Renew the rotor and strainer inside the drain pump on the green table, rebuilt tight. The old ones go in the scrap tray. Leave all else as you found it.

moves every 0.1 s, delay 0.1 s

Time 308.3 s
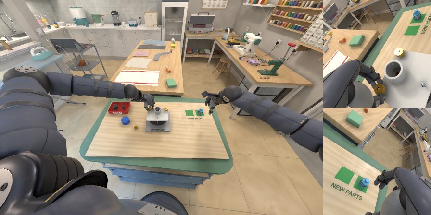C546 R574621363500600500512500599059t514509624i524584626m506583625r490540566l479539559e611566269 L481629370501600501437501423015t515467624i524436626m506437625r490457556l478458551e399546318 E522546

L499500500500522500500
L499500500500522500500e499504500
L499500500500522500500e496518499
L499500500500521500500e496522499
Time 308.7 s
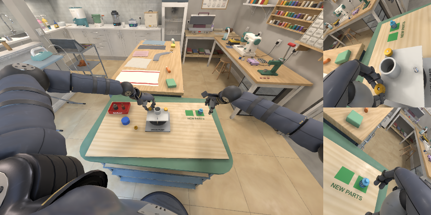C546 R574622364500600500512500599059t514509624i524584626m506583625r490540566l479539559e611567269 L480629370502600500415501447015t515467624i524436626m506437625r490457556l478458551e399548318 E522546

L499500500500514500500
hold
hold
hold
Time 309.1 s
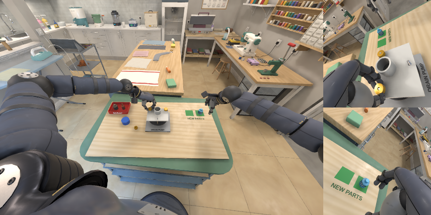C546 R574622364500600500512500599059t514509624i524584626m506583625r490540566l479539559e611566269 L480629370502600500407502462015t515467624i524436626m506438625r490457556l478458551e398551318 E522546

L501500500500497501500t501490497i499506498m500505498
L502499500500492502500t500497499i500502499m500502499
L502498499500484502500t500501500i500499500m500499500
R501500499 L502498499500478501500t500502500i500497500m500498500e499498499
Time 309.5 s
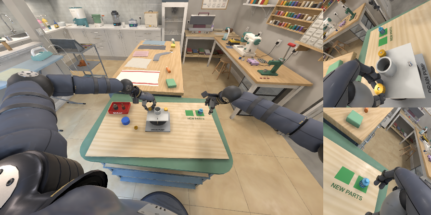C546 R574622364500600500512500599059t514509624i524584626m506583625r490540566l479539559e611566269 L481629370500600500411500454017t515469624i524436625m506437625r490457556l478458551e399549318 E522546

L502497499500475500500t501503500i500496500m500497500e494507496
L501497499500473499500t501503500i500495500m500496500e495513497
L500497500500469500500t501503500
L499498501500465500500r500501502l500501501
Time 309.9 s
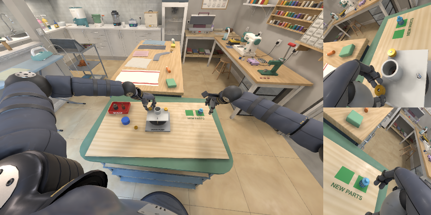C546 R574622363500600500512500599059t514509624i524584626m506583625r490540566l479539559e611566269 L481628370500600499435499424025t515472624i524432625m506433625r490457556l478458551e398552318 E522546

L501498501501462500500t500502500i499500500m500499500r500500504l501502505
L501499501500456500500i500501500r500501504l500501503
L501499500500449500500i500501500r500503504l501501505e532505521
L501500500500446500500r500502504l500501504
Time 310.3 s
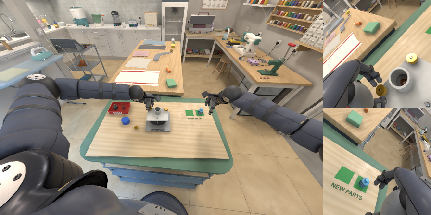C546 R574622363500600500512500599059t514509624i524584626m506583625r490540566l479539559e611566269 L481627370500600499492500400028t515474624i524431625m506432625r490458560l478460555e407555324 E522546

L501500501500446500500r500501505e545505523
R500500500 L499498501499446501500l501501502
L499494500499446501500r500500502l501500501e543505516
R499499500 L499496499499446500500r500500501l501500501e539508512
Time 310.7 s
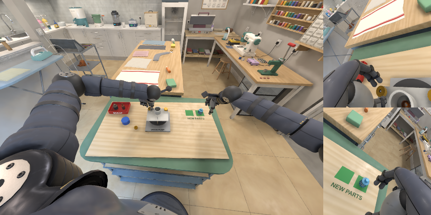C546 R574622363500600500512500599059t514509624i524584626m506583625r490540566l479539559e611566269 L481626371501600500567500426028t515474624i524431625m506432625r490460565l479461559e424558332 E522546

L500499498499446500500e538501510
R500500500e500500500 L501502498499446501500e540487509
L501502499500448501500e537480507
Re500499500 L501505500500457500500e529484503
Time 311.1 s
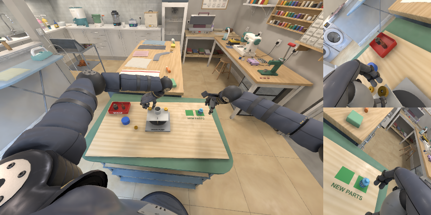C546 R574622363500600500512500599059t514509624i524584626m506583625r490540566l479539559e611566269 L481626370500600500599500489028t515474624i524431625m506432625r490460566l479461559e437556335 E522546

L502509500500467500500e526487501
L501507500500480500500e518488500
L500502501500492499500e508492500
hold
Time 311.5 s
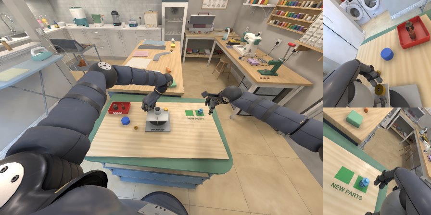C546 R574622363500600500512500599059t514509624i524584626m506583625r490540566l479539559e611566269 L481629370500600500592500540028t515474624i524431625m506432625r490460566l479461559e448550335 E522546

hold
hold
hold
hold
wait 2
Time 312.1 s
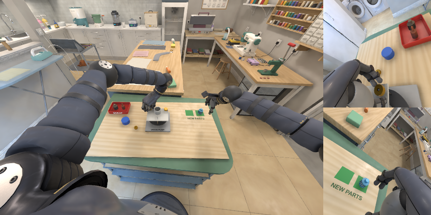C546 R574622364500600500512500599059t514509624i524584626m506583625r490540566l479539559e611566269 L481629370500600500592500540028t515474624i524431625m506432625r490460566l479461559e448550336 E522546

L500500500500501500500t500496500i500505500m500505500
L500500500500503500500
L500500500500503500500t500496500i500505500m500505500
L500499500500503500500t500496500i500504500m500503500
Lt500494499i499503499m500503499
